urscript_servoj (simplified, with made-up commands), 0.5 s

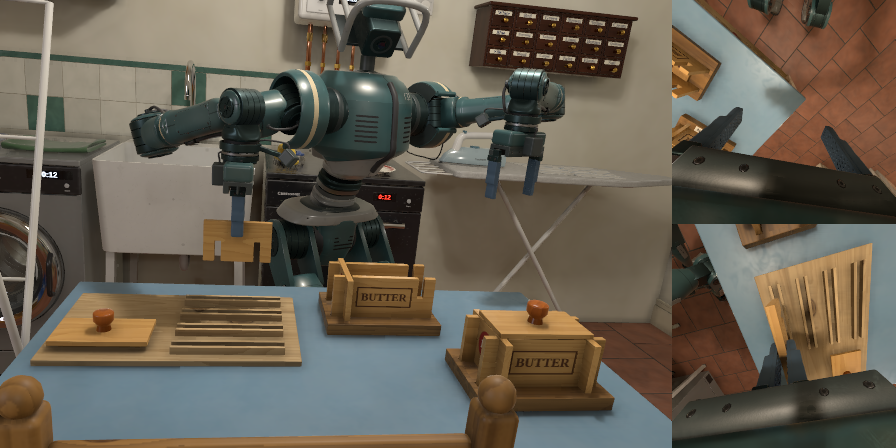R joints -30 76 43 114 -97 106 -47, 315 -478 154, 0 0 -100, 88 -47 0, 9. L joints 102 19 -89 85 -79 96 -113, 478 46 229, 0 0 -100, 0 100 0, 110. Torso joints 346. Base. Camera 1151 -880 424, -78 57 -26, 57 82 8
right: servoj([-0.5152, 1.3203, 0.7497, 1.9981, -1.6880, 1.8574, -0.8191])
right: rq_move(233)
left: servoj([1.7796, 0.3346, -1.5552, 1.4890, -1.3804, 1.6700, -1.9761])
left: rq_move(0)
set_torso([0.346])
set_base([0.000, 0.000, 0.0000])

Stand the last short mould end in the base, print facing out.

right: servoj([-0.5300, 1.7326, 0.5860, 2.0014, -1.4196, 1.5633, -0.1342])
right: rq_move(254)
set_base([0.000, 0.000, -0.0002])
